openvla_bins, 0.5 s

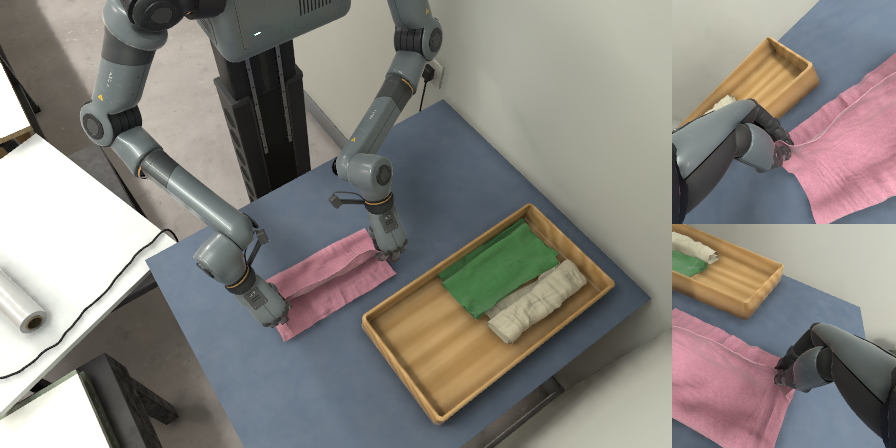R -115 179 1138, 22 23 95, 55 77 -32, 0, tips 16 41 124, 24 51 125, 6 50 125, -13 48 121. L 102 62 1203, -5 40 91, -51 -80 32, 0, tips 16 -45 121, 24 -54 125, 6 -55 124, -13 -51 121. Base. Camera 1938, -1 -50 -87

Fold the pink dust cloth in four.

131 133 129 129 127 127 0 128 128 128 128 128 128 128 128 128 128 128 128 131 133 129 130 127 129 0 128 128 128 128 128 128 128 128 128 128 128 128 128 128 128
